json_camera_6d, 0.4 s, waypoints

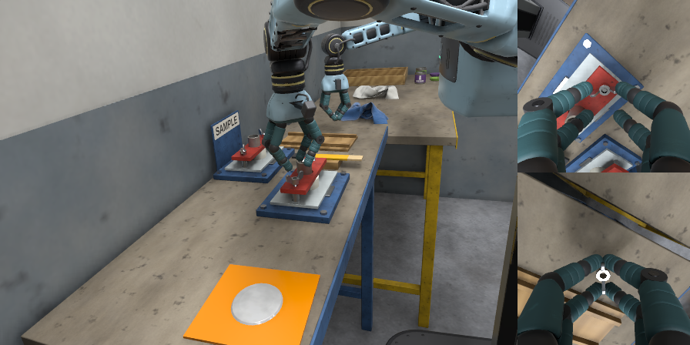R 251 -188 1288, 10 92 37, 99 -12 4, 0, tips 19 -8 130, 19 6 131, -19 7 130, -19 -7 130. L 68 -26 760, 10 92 37, -94 21 -26, 23, tips 19 20 131, 19 -20 131, -19 -20 131, -19 20 131. Base. Camera 378, -10 -92 -37
{"right": {"position": [0.251, -0.188, 1.288], "rotation": [-0.081, -0.362, 0.929, 0.992, -0.120, 0.039], "gripper": 0.000, "thumb": [0.019, -0.008, 0.130], "index": [0.019, 0.006, 0.131], "middle": [-0.019, 0.007, 0.130], "ring": [-0.019, -0.007, 0.130]}, "left": {"position": [0.068, -0.026, 0.760], "rotation": [0.322, 0.322, -0.890, -0.941, 0.212, -0.264], "gripper": 0.023, "thumb": [0.019, 0.020, 0.131], "index": [0.019, -0.020, 0.131], "middle": [-0.019, -0.020, 0.131], "ring": [-0.019, 0.020, 0.131]}, "base": [0.000, 0.000, 0.000]}

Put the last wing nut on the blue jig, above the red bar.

{"right": {"position": [0.221, -0.208, 1.192], "rotation": [-0.288, -0.330, 0.899, 0.953, -0.192, 0.235], "gripper": 0.000, "thumb": [0.019, 0.006, 0.122], "index": [0.019, -0.017, 0.118], "middle": [-0.019, -0.014, 0.118], "ring": [-0.019, 0.013, 0.118]}, "left": {"position": [0.068, -0.026, 0.760], "rotation": [0.323, 0.323, -0.890, -0.941, 0.212, -0.264], "gripper": 0.024, "thumb": [0.019, 0.020, 0.131], "index": [0.019, -0.020, 0.131], "middle": [-0.019, -0.020, 0.131], "ring": [-0.019, 0.020, 0.131]}, "base": [0.000, 0.000, 0.000]}
